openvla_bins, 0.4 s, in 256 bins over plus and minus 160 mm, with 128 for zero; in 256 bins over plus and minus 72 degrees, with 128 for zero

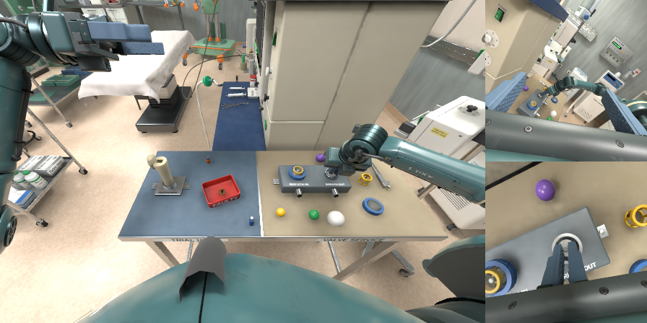R 305 29 621, 8 37 93, 98 13 -14, 8. L -159 -207 323, 98 -10 20, 22 37 -90, 110. Base. Head -9 46. Camera 537, 0 -70 -72

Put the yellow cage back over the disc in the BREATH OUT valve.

128 124 124 128 128 128 42 128 128 128 128 128 128 255 128 128 128 128 128
